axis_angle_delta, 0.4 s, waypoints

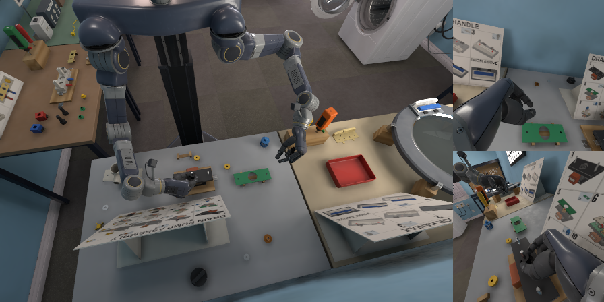R 436 -3 71, -59 50 -63, 65 76 0, 6, tips 16 31 124, 16 60 125, 7 45 63, -10 43 56, -22 41 51. L 472 346 171, 19 -71 -68, -97 -26 0, 0, tips 15 -37 125, 16 -56 126, 6 -44 75, -10 -40 66, -22 -39 59. Base. Camera 790 44 863, -49 13 -86, 21 98 3

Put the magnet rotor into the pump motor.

right position: 0.0 0.0 -0.1; gripper: 1.1; thumb: 0.0 -0.4 0.0; index: 0.0 0.4 0.0; middle: 0.0 -0.1 0.0; ring: 0.0 -0.1 0.0; little: 0.1 -0.1 0.1
left position: 0.0 0.0 0.0; rotation: -0.70 0.07 0.71 0.1; thumb: 0.0 0.0 0.0; index: 0.1 0.0 0.0; middle: -0.1 0.0 0.0; ring: 0.0 0.0 0.0; little: 0.1 0.0 0.1
base: 0.0 -0.1 0.0
